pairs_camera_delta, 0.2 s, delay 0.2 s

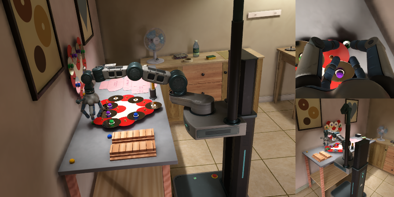R -353 109 1616, 4 91 41, -13 -40 91, 44, tips 0 -31 158, 31 0 158, 0 32 157, -32 0 158. Base. Camera 793, -9 -91 -41

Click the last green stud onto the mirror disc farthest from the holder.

position x=-10 y=+7 z=+5 rotation rx=+0.7 ry=+7.2 rz=+3.6 grip=+1 thumb thumb_x=+0 thumb_y=+0 thumb_z=+0 index index_x=+0 index_y=+0 index_z=+0 middle middle_x=+0 middle_y=+0 middle_z=+0 ring ring_x=+0 ring_y=+0 ring_z=+0 | base forward=+0 left=+0 turn_left=+0.0
